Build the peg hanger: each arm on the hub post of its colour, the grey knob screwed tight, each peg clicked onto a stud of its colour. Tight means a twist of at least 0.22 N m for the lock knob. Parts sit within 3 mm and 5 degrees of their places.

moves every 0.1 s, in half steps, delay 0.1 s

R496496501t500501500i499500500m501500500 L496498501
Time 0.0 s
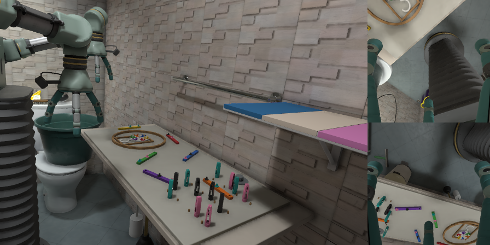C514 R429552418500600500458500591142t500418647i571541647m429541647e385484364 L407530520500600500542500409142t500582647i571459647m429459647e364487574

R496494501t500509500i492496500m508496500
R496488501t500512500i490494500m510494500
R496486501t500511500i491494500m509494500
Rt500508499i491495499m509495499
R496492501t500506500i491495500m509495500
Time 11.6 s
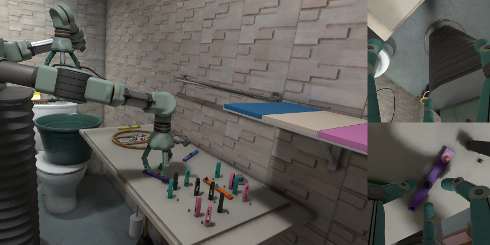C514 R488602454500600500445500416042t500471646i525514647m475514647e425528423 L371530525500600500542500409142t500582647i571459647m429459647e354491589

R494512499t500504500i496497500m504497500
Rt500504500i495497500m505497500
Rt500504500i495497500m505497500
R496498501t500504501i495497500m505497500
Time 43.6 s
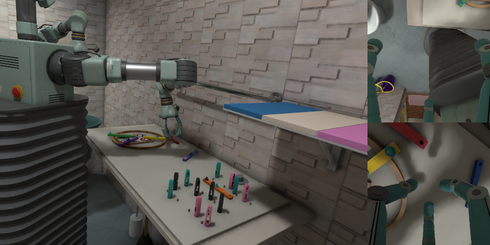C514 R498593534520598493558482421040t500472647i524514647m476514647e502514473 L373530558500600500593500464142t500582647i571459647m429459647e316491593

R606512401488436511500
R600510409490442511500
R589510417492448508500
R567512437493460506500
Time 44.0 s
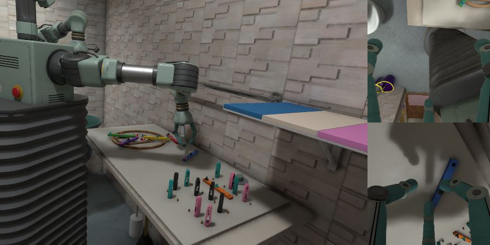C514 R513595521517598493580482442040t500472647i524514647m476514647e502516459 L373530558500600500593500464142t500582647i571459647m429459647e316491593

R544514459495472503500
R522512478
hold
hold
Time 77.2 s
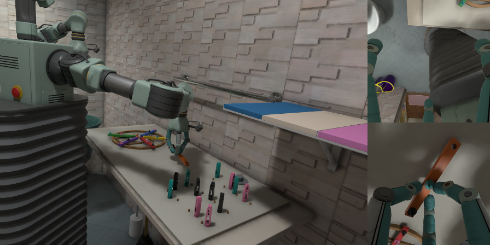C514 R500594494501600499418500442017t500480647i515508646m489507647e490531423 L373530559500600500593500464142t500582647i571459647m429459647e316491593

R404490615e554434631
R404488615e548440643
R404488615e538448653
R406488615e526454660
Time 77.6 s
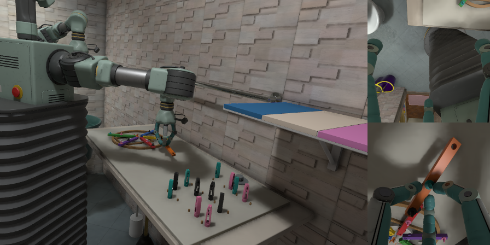C514 R484592515500600500418500442017t500480647i515508646m489507647e500518449 L373530559500600500593500464142t500582647i571459647m429459647e316491593

R406488615e515460661
R406490615e502468666
R406488615e490472667
R406488615
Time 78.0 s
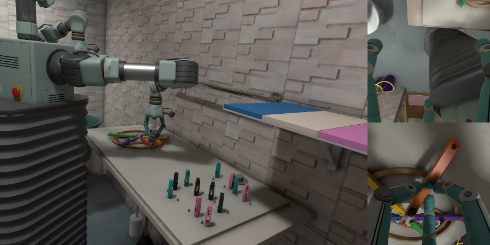C514 R470591534500600500418500442017t500480647i515508646m489507647e502512475 L373530559500600500593500464142t500582647i571459647m429459647e316491593

R404488615
R406488615
R406488615
R405488613
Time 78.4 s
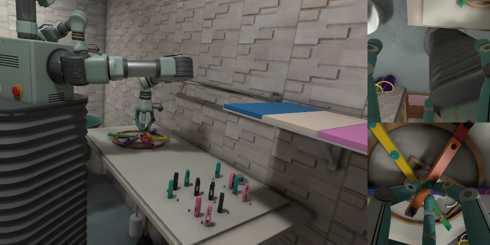C514 R457590550500600500418500442017t500480647i515508646m489507647e498510493 L373530559500600500593500464142t500582647i571459647m429459647e316491593

R407488610e431494635
R412492605
R428508587
R446524566
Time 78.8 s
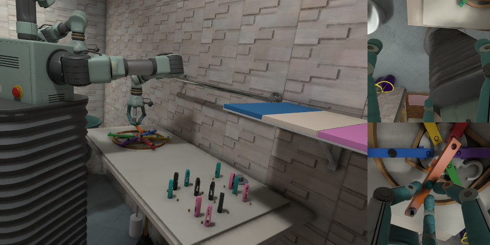C514 R443589568500600499418500442017t500480647i515508646m489507647e488510515 L373530559500600500593500464142t500582647i571459647m429459647e316491593

R466540539
R482546519
R493534506
hold
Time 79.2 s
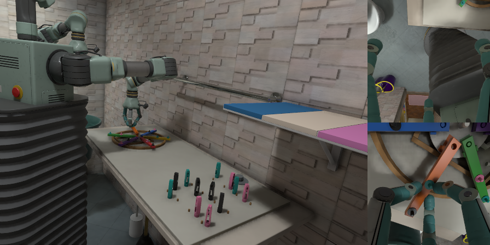C514 R437595575500600500418500442017t500480647i514508646m489507647e482513525 L373530559500600500593500464142t500582647i571459647m429459647e316491593

hold
hold
hold
R498492499
R498486499498498499500
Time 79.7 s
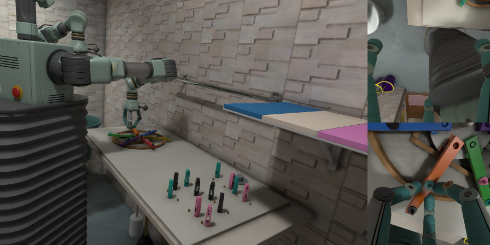C514 R437597575500600500418500442017t500480647i514508646m489507647e482515525 L373530559500600500593500464142t500582647i571459647m429459647e316491593

R498486499494498499500
R498492499489496498500
R498500499487496499500
R496504501487496499500
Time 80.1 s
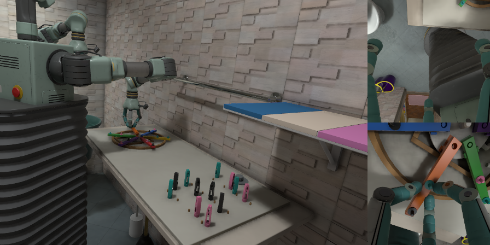C514 R437595575500600496419498441017t500480647i514508646m489507647e481514526 L373530559500600500593500464142t500582647i571459647m429459647e316491593

R496504501487496499500
R496506499487496499500
R498506499487496499500
R498504499489496498500
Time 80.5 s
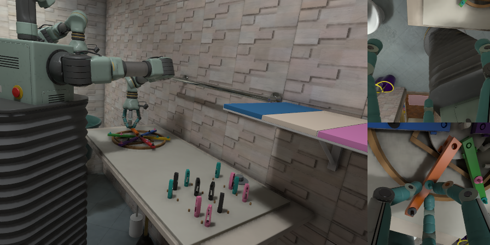C514 R437597575501599488421494440017t500480647i514508646m489507647e477514530 L373530559500600500593500464142t500582647i571459647m429459647e316491593

R498502499
hold
hold
hold
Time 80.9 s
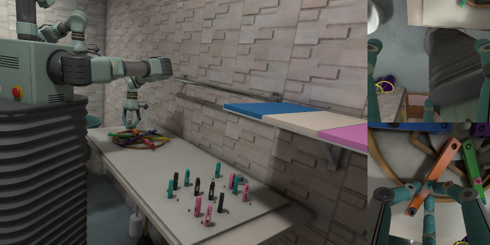C514 R437597575502599485421492439017t500480647i514508646m489507647e476514531 L373530559500600500593500464142t500582647i571459647m429459647e316491593

hold
hold
R500498498
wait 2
R500492498498500500500
R498486499496498499500
R498488500491498498500
R498494500489498496500
R498502500487498497500
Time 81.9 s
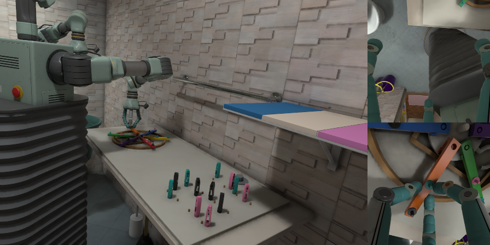C514 R437596575502598483422491439017t500480647i514508646m489507647e475513533 L373530559500600500593500464142t500582647i571459647m429459647e316491593

R498504500489498496500
R498504500
R498502499495500497500
hold
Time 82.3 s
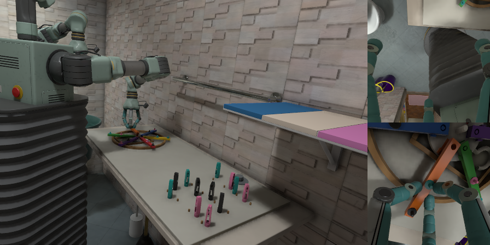C514 R437597575504597477422489438017t500480647i514508646m489507647e472513535 L373530559500600500593500464142t500582647i571459647m429459647e316491593

hold
hold
R498496499498500499500
R498496500495500497500
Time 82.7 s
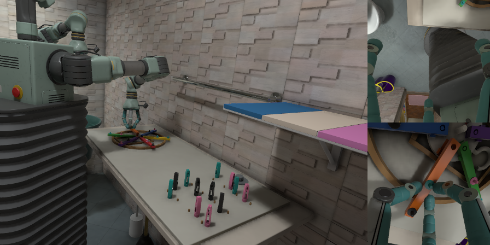C514 R437597575505597476422489439017t500480647i514508646m489507647e472513535 L373530559500600500593500464142t500582647i571459647m429459647e316491593

R498498500
R498502500
R500508498
R499512496
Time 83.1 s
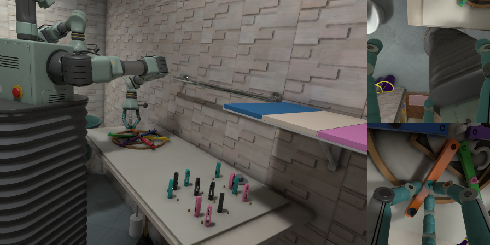C514 R437598575506596474422488439017t500480647i514508646m489507647e470513537 L373530559500600500593500464142t500582647i571459647m429459647e316491593

R499516496
R500518498
hold
hold
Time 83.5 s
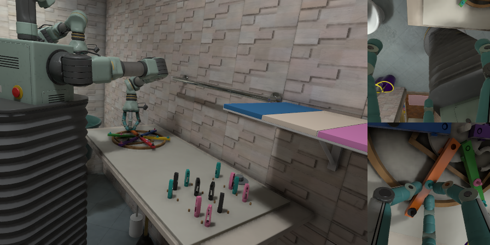C514 R437600575506596474422488439017t500480647i514508646m489507647e470515537 L373530559500600500593500464142t500582647i571459647m429459647e316491593

R498500499
hold
hold
R500496498t500503499i500499500m501498499
R500494498t500501500i500500501m500500501
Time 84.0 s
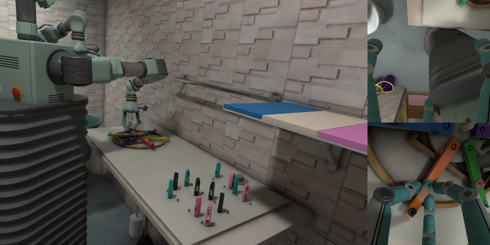C514 R437601575506596474422488439017t500480647i514508646m489507647e470516537 L373530559500600500593500464142t500582647i571459647m429459647e316491593

Rt500498500i501501500m499501500
R500492498t500497500i503501500m497501500
R499494496506500501500t500496499i504502499m496502499
R499496496513500503500t500493500i508504500m489505500
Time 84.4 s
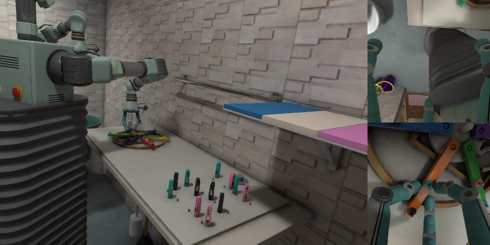C514 R437601575506597474422489439023t500477647i517509646m487509647e470515537 L373530559500600500593500464142t500582647i571459647m429459647e316491593

R499494496524500505500t500492500i509506500m487507499
R501490494530498507500t500496500m490505500
R499484494533498509500m494503499
R499482494532500507500
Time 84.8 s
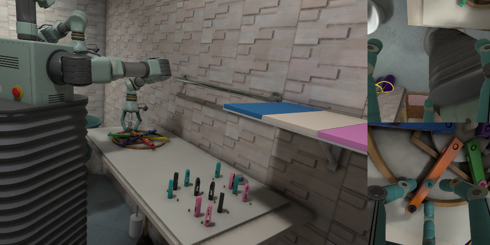C514 R437600575503599488422495437042t500470647i525514646m475515647e477515531 L373530559500600500593500464142t500582647i571459647m429459647e316491593

R499474494524500507500m499500500
R504468493517500502500
R520462479
R542462461505502497500
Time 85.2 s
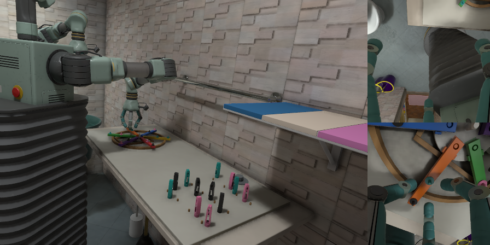C514 R438596574501600500422500437043t500471647i525515646m474515647e482514525 L373530559500600500593500464142t500582647i571459647m429459647e316491593

R567470437505502495500
R590480419506502492500
R603490406506502490500
R610492400506502490500e561490375
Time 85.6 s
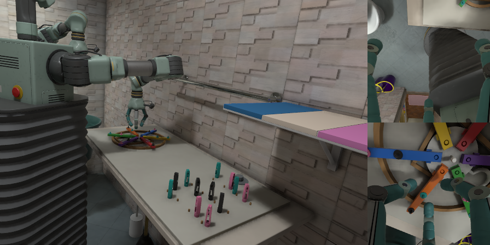C514 R450592564504600503422505438043t500471647i525515646m474515647e491511511 L373530559500600500593500464142t500582647i571459647m429459647e316491593

R612494400506502490500e553490368
R612494400506502490500
R610494400508502490500
R610494400508502490500
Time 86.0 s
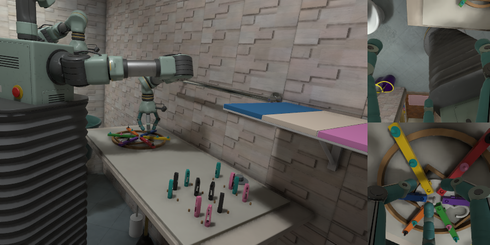C514 R467592550508599506422511439043t500471647i525515646m474515647e498510494 L373530558500600500593500464142t500582647i571459647m429459647e316491593

R610494400507502488500
R610494400505502488500
R610494400505502488500
R610494400506502490500
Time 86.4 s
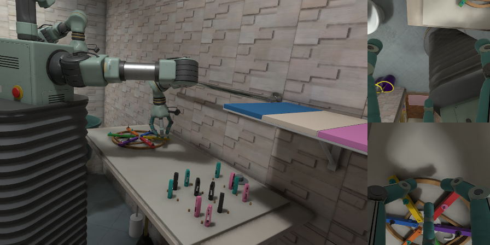C514 R485591535514598511422518440043t500471647i525515646m474515647e502513469 L373530558500600500593500464142t500582647i571459647m429459647e316491593

R610494400506502490500
R612494400506502490500
R612494400507502488500
R611494398507502488500
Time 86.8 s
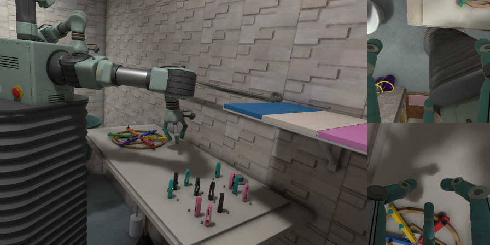C514 R503590519519597514422523442043t500471647i525515646m474515647e499520444 L373530558500600500593500464142t500582647i571459647m429459647e316491593

R609494398507502488500
R609494398505502488500
R610494400505502488500
R612494400506502490500e461524437
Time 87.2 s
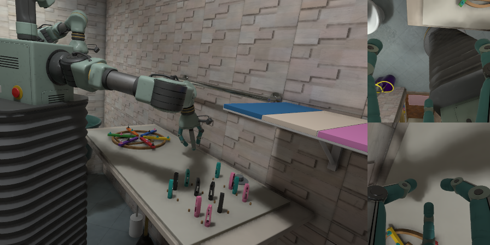C514 R524590501525595518423531444043t500471647i525515646m474515647e490528423 L373530558500600500593500464142t500582647i571459647m429459647e316491593

R612494400508502490500e463528447
R612494400508502490500e467524456
R612494400507502488500e474520467
R610494400507502488500e483516479
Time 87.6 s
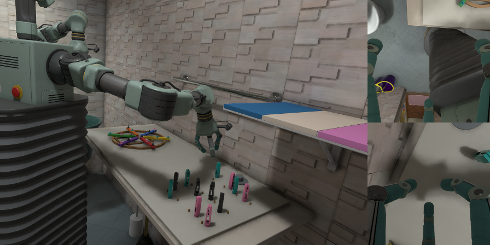C514 R542589486530593522425537446043t500471647i525515646m474515647e484532415 L373530558500600500593500464142t500582647i571459647m429459647e316491593

R608492402507502488500e489510486
R604494408508502490500e498510499
R588502420506502490500e501510504
R571514434
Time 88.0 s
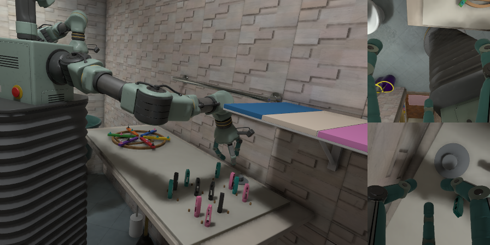C514 R557589473535590525426543448043t500471647i525515646m474515647e483533413 L373530558500600500593500464142t500582647i571459647m429459647e316491593

R543528457503500495500
R523536476
R506530490
hold
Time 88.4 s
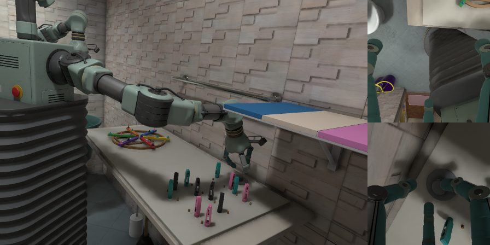C514 R565595466537589527427545449043t500471647i525515646m474515647e483535414 L373530559500600500593500464142t500582647i571459647m429459647e316491593

hold
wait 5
R496494501
hold
hold
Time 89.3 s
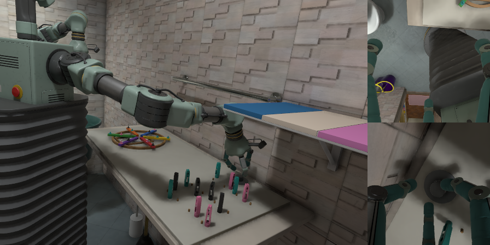C514 R565595466537589526427545449043t500471647i525515646m474515647e483536414 L373530559500600500593500464142t500582647i571459647m429459647e316491593

hold
R498500499497500503500
R498504499494500508500
R498508499489500513500
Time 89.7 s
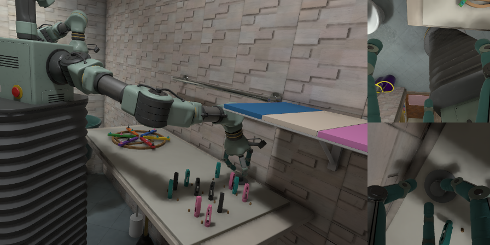C514 R565595466536590526427544449043t500471647i525515646m474515647e483535414 L373530558500600500593500464142t500582647i571459647m429459647e316491593

R496510499488500517500
R496510499488500517500
R498510499488500517500
R498510499488500517500
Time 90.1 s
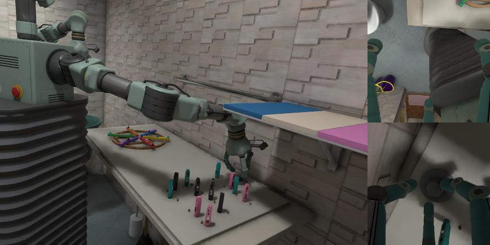C514 R565598466528594520423534446043t500471647i525515646m474515647e487532419 L373530559500600500593500464142t500582647i571459647m429459647e316491593

R498510499488500517500
R498508499488500517500
R498508499489500515500
R498506499489500515500
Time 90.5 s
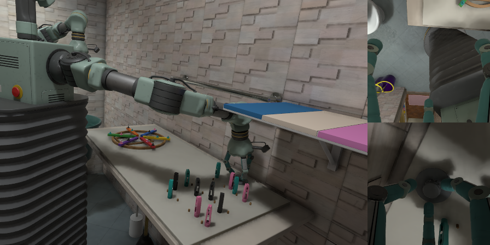C514 R565600465519597513420523444043t500471647i525515646m474515647e491529425 L373530559500600500593500464142t500582647i571459647m429459647e316491593

R498508499489500515500
R498506499489500515500
R498506500489500513500
R498504500491500512500
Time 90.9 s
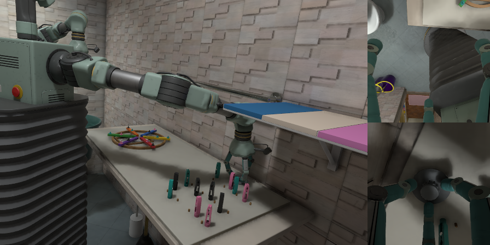C514 R565602465510599507419512443043t500471647i525515646m474515647e496525435 L373530559500600500593500464142t500582647i571459647m429459647e316491593

R496502501492500510500
R496500499494500508500
R496498499
hold
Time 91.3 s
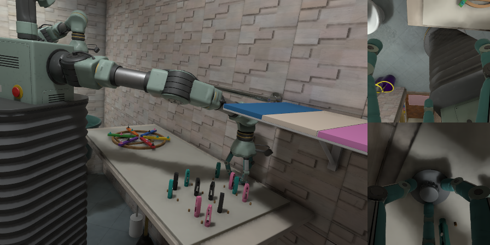C514 R565603465505600503418506442043t500471647i525515646m474515647e498523440 L373530559500600500593500464142t500582647i571459647m429459647e316491593

hold
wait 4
R493494497
hold
hold
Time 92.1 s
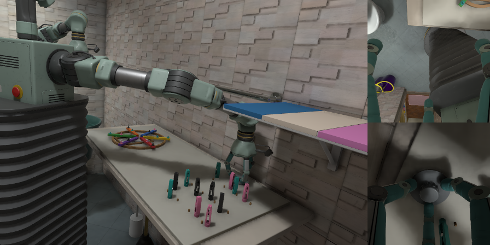C514 R565603465504600503418505442043t500471647i525515646m474515647e498522441 L373530559500600500593500464142t500582647i571459647m429459647e316491593

R494494499
hold
hold
hold
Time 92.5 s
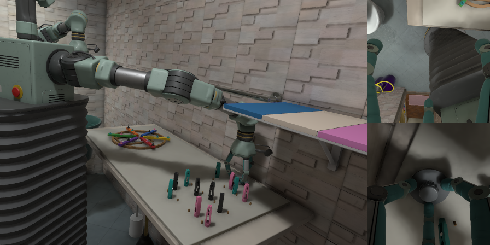C514 R564603465504600503418505442043t500471647i525515646m474515647e498522441 L373530559500600500593500464142t500582647i571459647m429459647e316491593

R496496499t500505500i496498500m505497500
hold
R495498497t500505500m505497500
Rt500505500i496498500m505497500
Rt500505500i496498500m505497500
